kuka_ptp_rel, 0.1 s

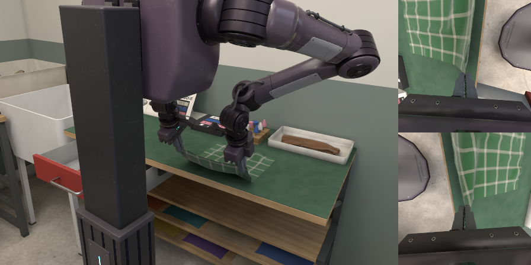R joints 74 35 -126 124 -49 -58 74, 311 -119 904, 39 2 -92, 92 4 39, 2. L joints 71 36 -125 126 -55 -61 83, 296 131 903, 39 2 -92, -92 -3 -39, 2. Torso joints 876. Base. Camera -526 -546 1404, 75 54 -38, 59 -81 2

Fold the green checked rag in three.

R: PTP_REL {A1 0.75, A2 0.46, A3 2.18, A4 -0.32, A5 -3.16, A6 4.29, A7 0.98}
R: GRIP(0.0)
L: PTP_REL {A1 1.03, A2 0.83, A3 2.00, A4 -0.16, A5 -2.06, A6 4.57, A7 0.00}
L: GRIP(0.0)
